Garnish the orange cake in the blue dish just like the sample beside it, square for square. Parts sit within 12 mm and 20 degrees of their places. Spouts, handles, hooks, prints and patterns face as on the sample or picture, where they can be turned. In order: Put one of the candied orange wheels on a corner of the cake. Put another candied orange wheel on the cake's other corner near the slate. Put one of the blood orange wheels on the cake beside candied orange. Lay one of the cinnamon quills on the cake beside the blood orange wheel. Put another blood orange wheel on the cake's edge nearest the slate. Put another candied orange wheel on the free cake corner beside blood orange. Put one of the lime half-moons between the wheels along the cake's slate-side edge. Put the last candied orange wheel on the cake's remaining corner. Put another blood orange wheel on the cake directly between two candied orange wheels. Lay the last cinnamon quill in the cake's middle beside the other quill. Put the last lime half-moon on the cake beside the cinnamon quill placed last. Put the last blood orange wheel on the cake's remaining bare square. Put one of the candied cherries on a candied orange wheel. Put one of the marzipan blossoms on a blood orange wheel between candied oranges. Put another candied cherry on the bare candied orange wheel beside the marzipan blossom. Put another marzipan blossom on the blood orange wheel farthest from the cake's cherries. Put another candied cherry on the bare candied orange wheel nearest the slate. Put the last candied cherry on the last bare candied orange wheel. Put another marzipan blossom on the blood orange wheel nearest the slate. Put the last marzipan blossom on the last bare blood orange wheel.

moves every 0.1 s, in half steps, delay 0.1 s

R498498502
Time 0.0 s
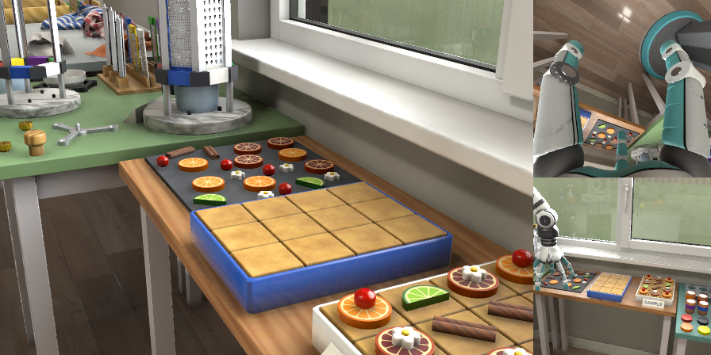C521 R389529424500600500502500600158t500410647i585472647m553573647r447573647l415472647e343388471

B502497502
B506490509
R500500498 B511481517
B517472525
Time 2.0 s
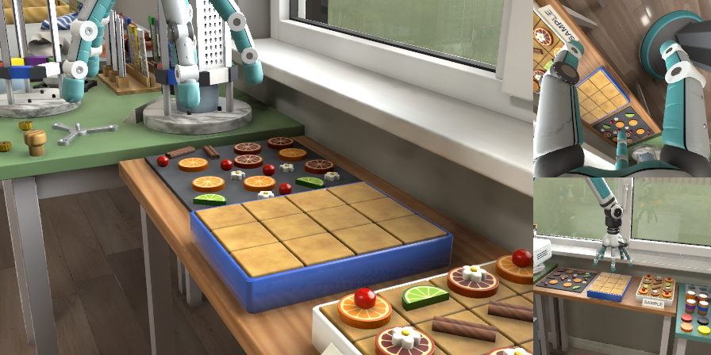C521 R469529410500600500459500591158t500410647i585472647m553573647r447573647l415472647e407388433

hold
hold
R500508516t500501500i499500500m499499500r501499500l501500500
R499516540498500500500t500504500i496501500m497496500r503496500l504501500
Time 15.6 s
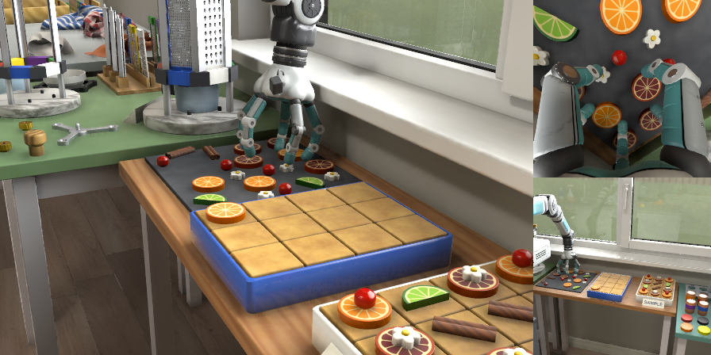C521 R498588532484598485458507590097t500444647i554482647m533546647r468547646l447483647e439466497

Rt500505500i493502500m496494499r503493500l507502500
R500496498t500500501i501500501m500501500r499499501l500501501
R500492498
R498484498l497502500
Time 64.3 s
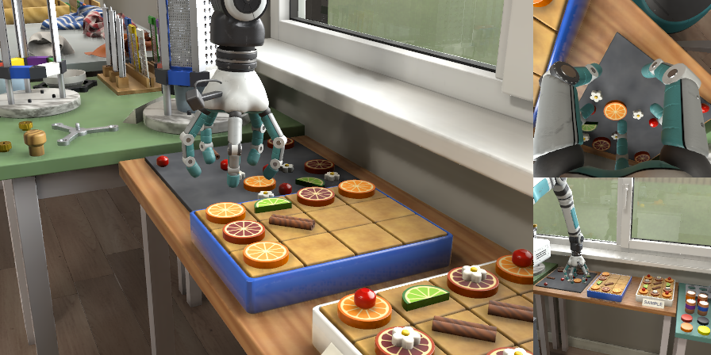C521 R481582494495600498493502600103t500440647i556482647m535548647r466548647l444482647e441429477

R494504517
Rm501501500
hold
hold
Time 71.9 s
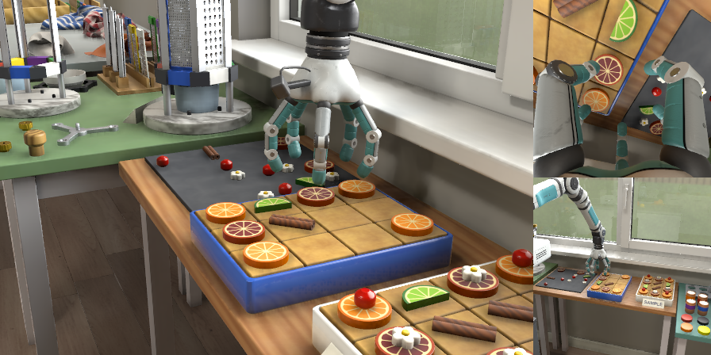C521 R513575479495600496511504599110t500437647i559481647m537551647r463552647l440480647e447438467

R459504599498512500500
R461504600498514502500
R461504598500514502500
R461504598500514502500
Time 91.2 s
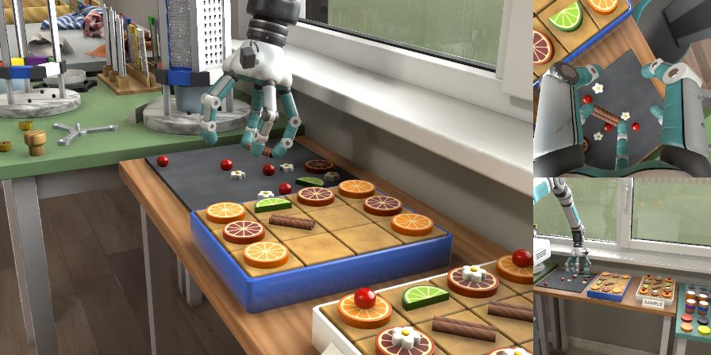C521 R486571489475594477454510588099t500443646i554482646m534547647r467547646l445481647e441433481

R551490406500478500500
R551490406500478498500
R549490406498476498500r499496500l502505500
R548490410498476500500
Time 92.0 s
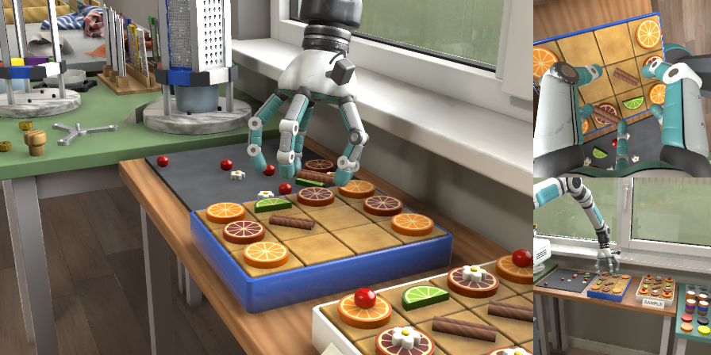C521 R508569450484594470427510568099t500443646i554482646m534547647r466547647l445482647e447436461

R525518449500488500500
R517524466500492500500
R509526481500494498500
R503522492
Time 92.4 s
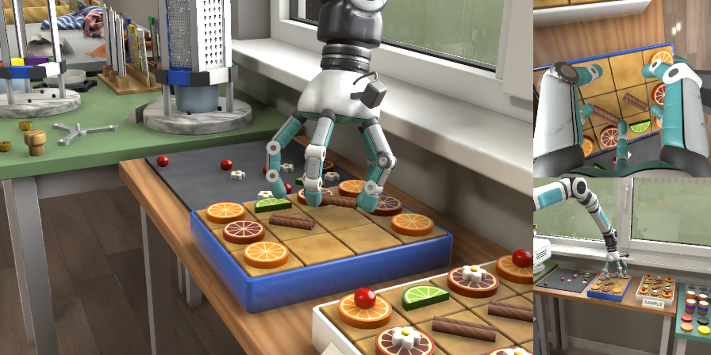C521 R514573440487594469422510562099t500443646i554482646m534547647r466547647l445482647e450442455

R499516496t500498500i502500500m501501500r498497500l501505500
R497504496t500495500i506498500m503504500r495500500l497503500
R495496491t500491500i509497500m505507500r493503500l493502500
Rt500489500i510497500m506509500r491507500l488500500
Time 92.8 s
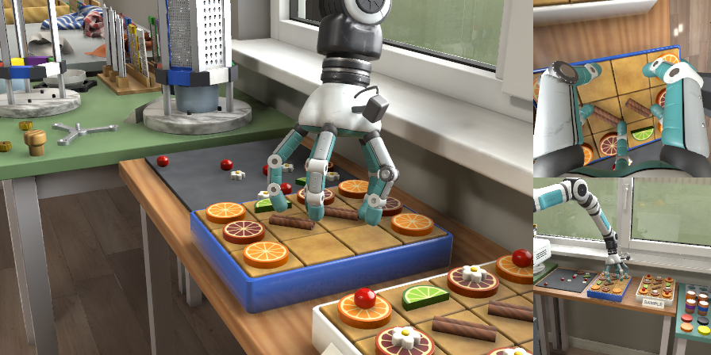C521 R514576439488594469422510561105t500440646i557481646m535549647r464549647l443483647e450444454

R496498497t500492500r492507500l489499500
Rr496506500l492497500
Ri502499500r501503500l498497500
Rl500497500
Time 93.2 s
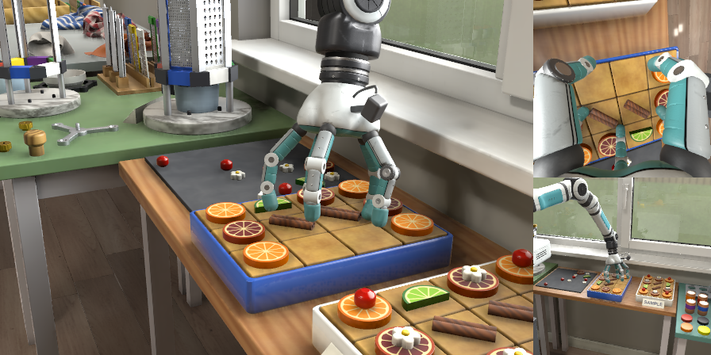C521 R514576438488594469422510561124t500430647i565479646m540556647r456556647l432481647e450444454

Rr503501500l501497500
Rr502500500l501497499
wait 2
R497482506l500501500
R498466516500500498500
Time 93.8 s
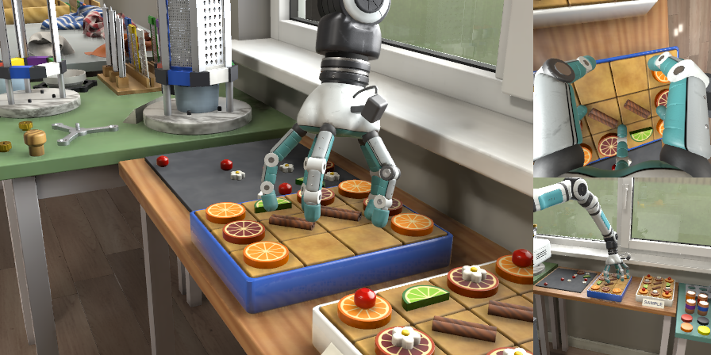C521 R513576438488594469422510561123t500430647i566478646m540556647r459557647l434478646e450444454

R500470546503498492500
R500484579508498489500t500502500i498501500m499499500r500499500l503501500
R499498599510498487500t500505500i495502500m497496500r502496500l506502500
R500506605510496485500t500508500i491503500m495493500r504493500l509503500
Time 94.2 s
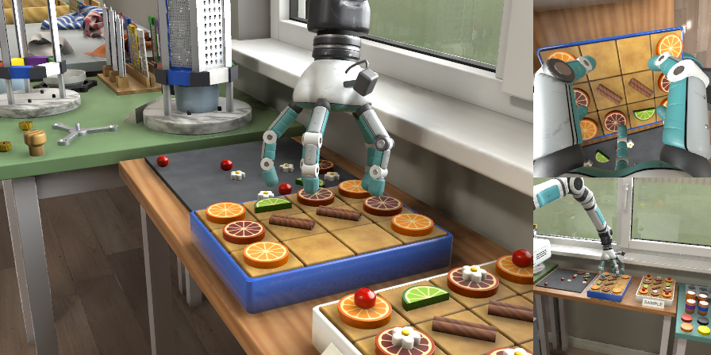C521 R514571451494596472422513561122t500431647i565479646m540556647r459556647l435479646e448437459

R500514607510496483500t500510500i489504500m494491500r506491500l510503500
R500516605510496483500t500508500i489504500m494490500r507491500l511503500
R500518603510496485500t500506500i489504500m493490500r507491500l511504500
R500520603510498485500t500505500i489503500m493490500r507491500l512504500
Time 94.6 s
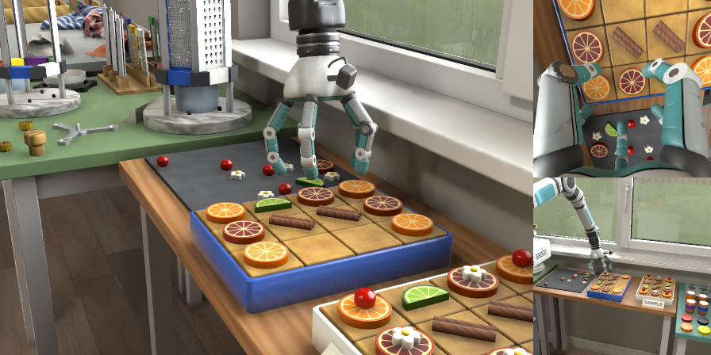C521 R515574475506597479422518560100t500442647i553483646m534546647r466547647l446482646e446436470

R500524595510498485500t500505500i489503500m493490500r507490500l511504500
R499524581510496487500t500508500i490503500m494491500r507490500l510503500
R501520557507496491500t500509500i495502500m497496500r503496500l504501500
R500518532t500511500i496501500m497497500r503496500l504501500
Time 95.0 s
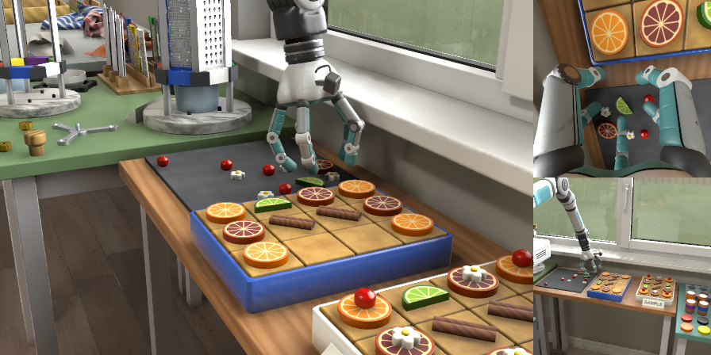C521 R515580495516598485423522559077t500449647i541486646m526535647r473536647l459487646e444440479

R500510512502500498500t500502500i497501500m497497499r503497499l503501500
Rt500505499i490503498m493491497r507490497l510503498
Rt500502500i499500500m500499500r501499500l501500500
Ri498501500m499499500r501498500l502501500
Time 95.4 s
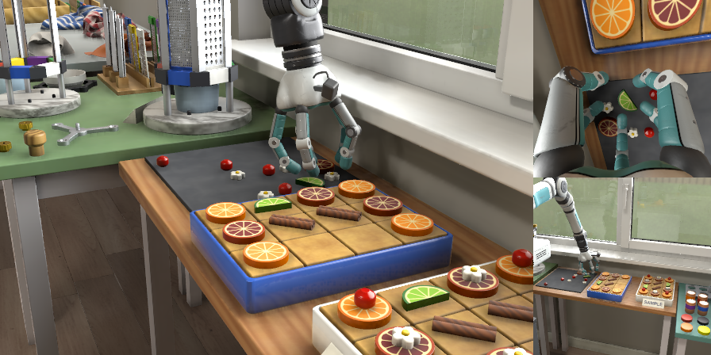C521 R516582498518597486423522559063t500456646i535488646m521530645r478530645l464488646e444442482

Rt500507498i494502498m497495498r504495498l506502498
R498498498t500502501i503499501m502502501r498502501l497499501
Rt500500501r498503501
R499496496t500498501
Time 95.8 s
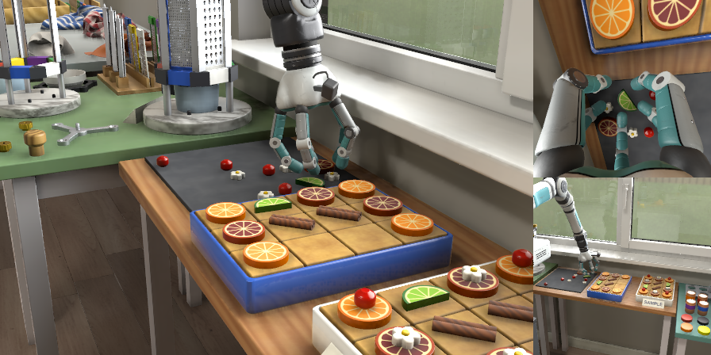C521 R516582498518597486423522559058t500461646i534489646m521529645r479529646l465489646e444442482

hold
hold
hold
R508510503m500501500
R515520506500502500500
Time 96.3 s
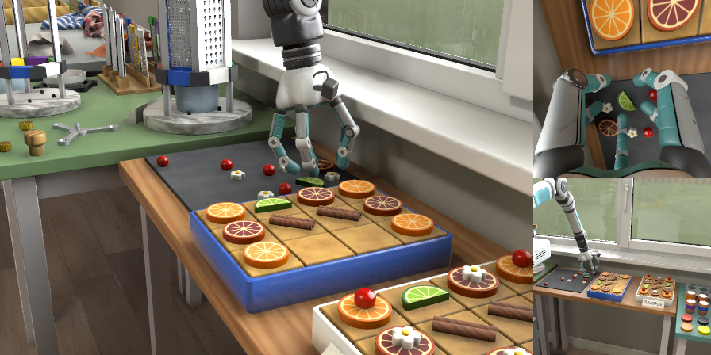C521 R516582497518597486423522559065t500459647i538487647m524532647r476532647l461487647e444442481

R513526506
R510526503t500502500i498501500m499498500r501499500l502501500
R504520501t500505500i495502500m497496500r503496500l505502500
R500512500m497496500
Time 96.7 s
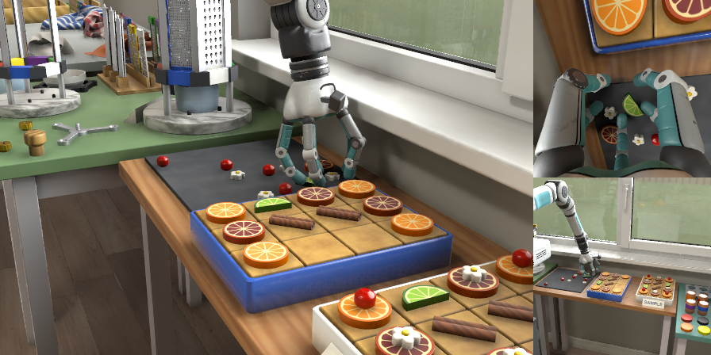C521 R519587499517598486423522560065t500460647i538487647m524533647r476532647l461487647e445449482

R496506501t500505500i495502500m497496500r503496500l505502500
R494502501t500505500i495502500m497496500r503496500l505501500
R494502501t500502499i496501499m498498499r502498499l504501499
Rt500504499i493502498m496495498r504495498l507502498
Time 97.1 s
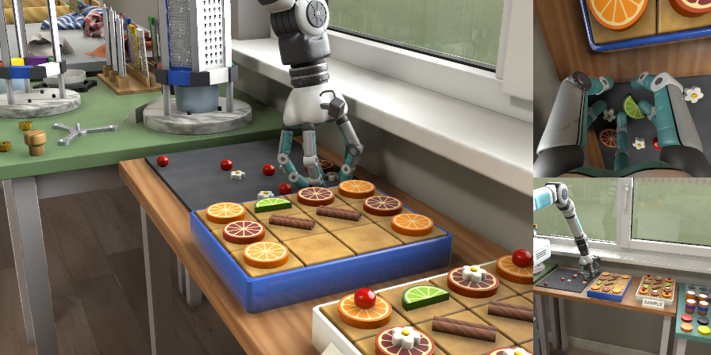C521 R518589499517598486423522560052t500466647i533490647m521527646r479527646l467490647e445451483

R496500499t500503499m496496498
Rt500504499i495502498m496496499r504496499l505502498
R498496500i497501499
R500492500
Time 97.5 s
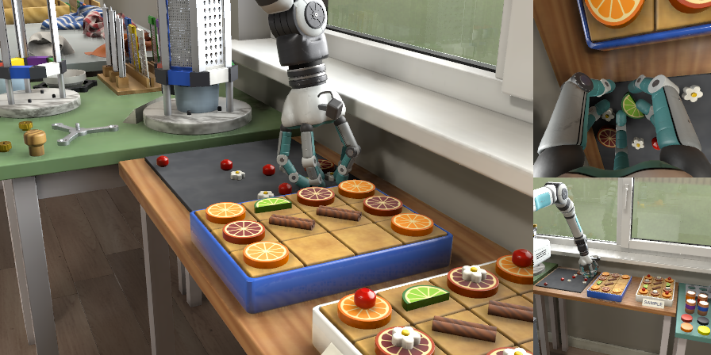C521 R518590500517598486423522560044t500470645i526492645m519523645r481523645l473491645e445451483

R500484498t500498502i505498502m499503502r500504502l496498502
R498478498i505498502m499504502
R495470495m499504501r501504501
R493468495t500499500m499503500r501503501
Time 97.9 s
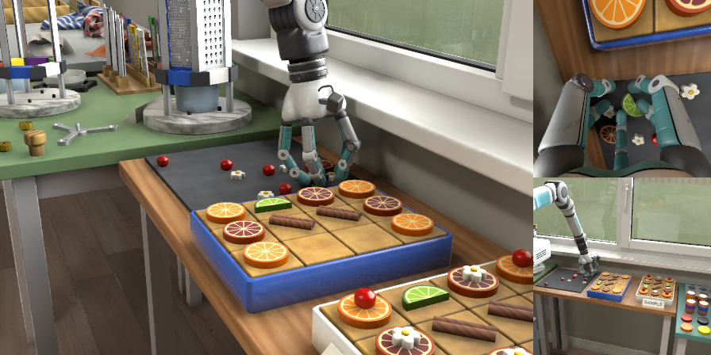C521 R518587500517597486423522560047t500469647i528491646m519525647r480525647l472491646e445448483

R495478495
Rr502501500
Rm498500499r502500499
Rm498499499r502499499
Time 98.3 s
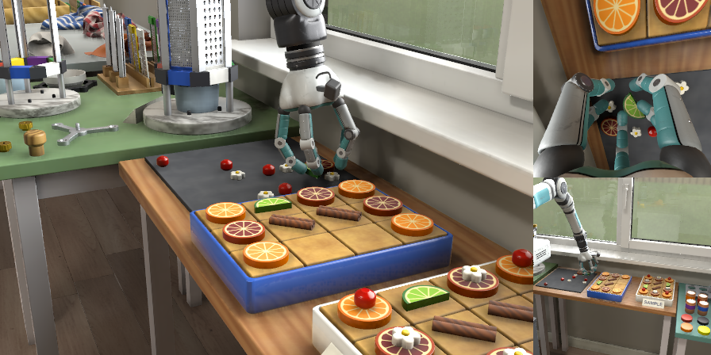C521 R517583499518597486423522560050t500468647i530490646m519528647r481528648l471490646e444444482

hold
Rm498498499r502498499
R498496498m498498500
R495484493500504500500
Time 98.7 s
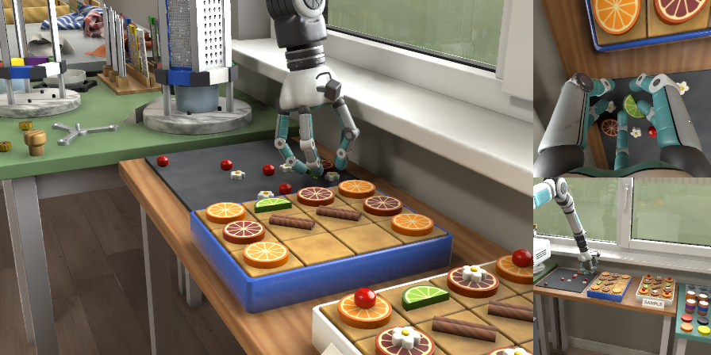C521 R517583499517597486423522560049t500468647i530490646m519527647r481527647l471490646e444444482

R494470485500510498500m498498500
R495462475500520498500r502498499
R497466465500528500500
R499472460500534500500
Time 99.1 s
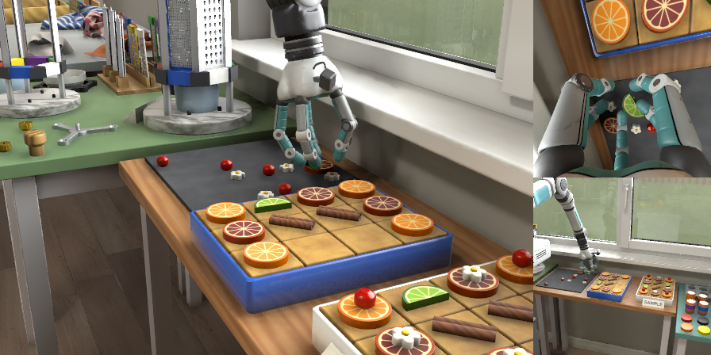C521 R516578496517597485429523566048t500468647i530490646m519526647r481526647l471490646e443439481

R502480458500536502500m498499499
R502484458500536500500
R502486458500538500500
R502488458500538500500
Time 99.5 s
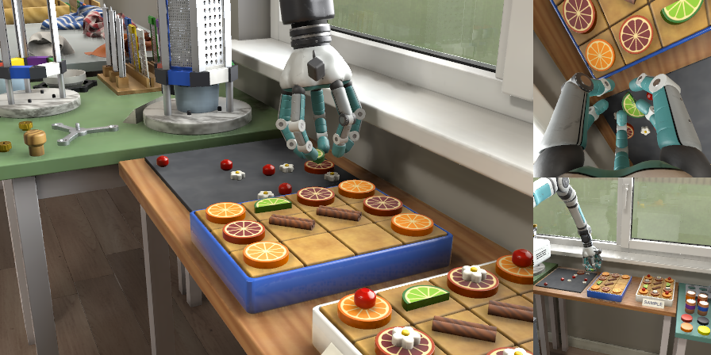C521 R516573488512597481448523583047t500468647i530490646m519525647r481525646l471490646e444436477

R502490458500536500500m497500499r503500499
R500494456500536500500
R502494458500536500500r503500500
R502494458500536500500
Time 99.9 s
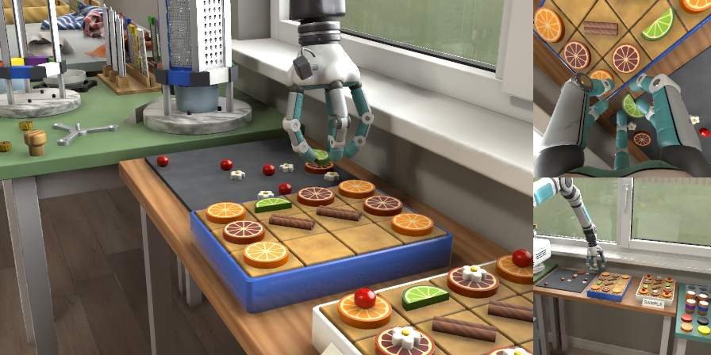C521 R517571478506597479474522594047t500468647i530490646m519525646r481525646l471490646e445436472

R502494458500536500500
R502496458500536500500m497501499
R502496458500536500500m497501500r504500499
R502496458500536500500
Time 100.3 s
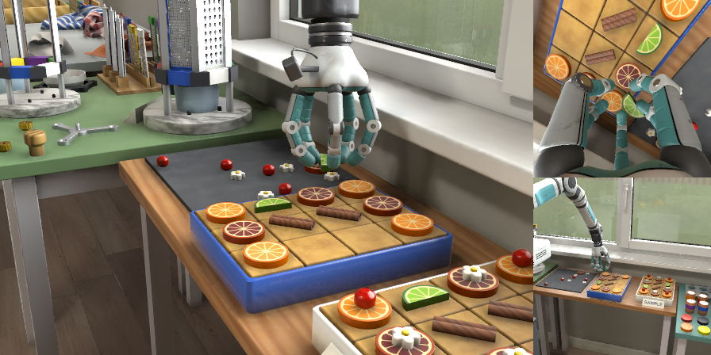C521 R517570469500597478501522597047t500468647i530490646m519525646r481526647l471490646e447437468

R502498458500536500500
R502498458500536500500
R502496458500536500500
R500498458500536500500m497499499
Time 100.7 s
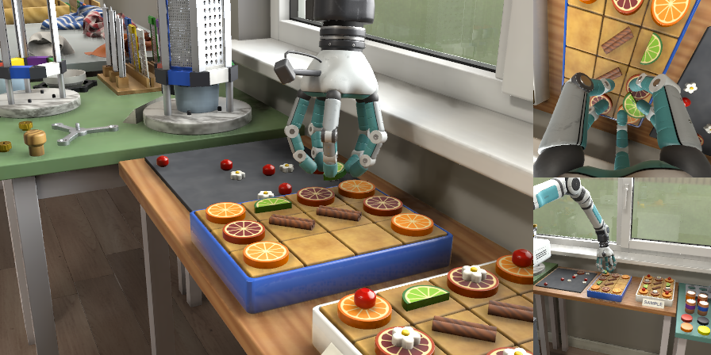C521 R518570460494598479528522593048t500468647i530490646m519527647r481526647l471490646e448439462

R500500458500536500500m496499499r503499499
R502500458500536500500m496498499
R501500460500536500500
R502500458500536500500
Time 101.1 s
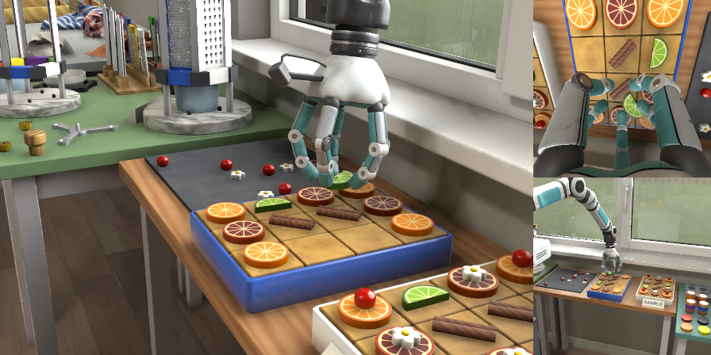C521 R518570451488598481553522582048t500468647i530490646m519526647r481526647l471490646e449441456

R500502458500536500500
R499504460500534500500
R501506462500534500500m496499499r504500499
R501508464500532500500
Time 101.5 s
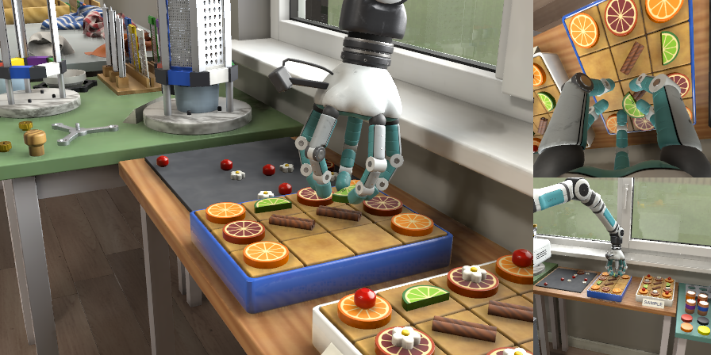C521 R518571442483598486573522565047t500468647i530490646m519526647r481525647l471490646e450444450

R499510466500528500500
R500510472500524500500
R499514476500520500500
R498518484500516500500
